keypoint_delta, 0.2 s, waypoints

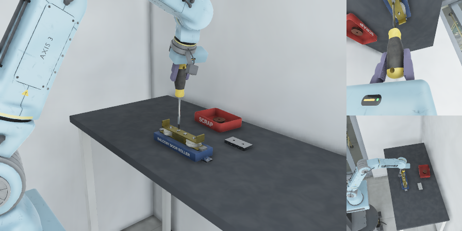R 7 190 879, -22 91 35, -87 -2 -50, 33. Base. Camera 412, 0 33 94, 100 -1 0

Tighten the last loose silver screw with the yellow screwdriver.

R499509499473500485530501518 B500500500
